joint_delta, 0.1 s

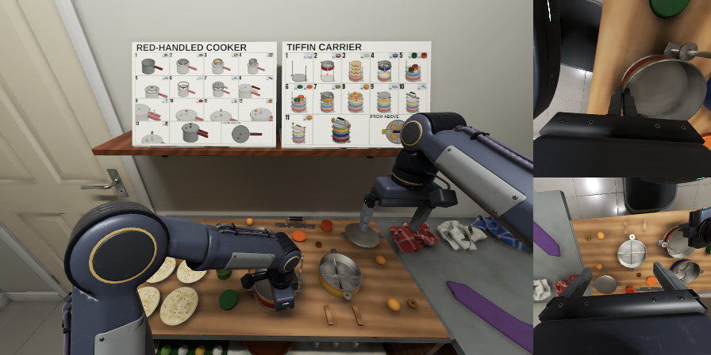R joints 8 5 18 76 -22 103 6, 391 -289 324, 0 0 -100, 0 100 0, 110. L joints -36 37 8 106 -24 54 -20, 354 -36 53, 0 0 -100, 98 18 0, 3. Torso joints 435. Base. Head 0 31. Camera 62 -1 652, 86 0 -51, 0 -100 0

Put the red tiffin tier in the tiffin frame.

L499500500500500500501517 B500500500 E499501
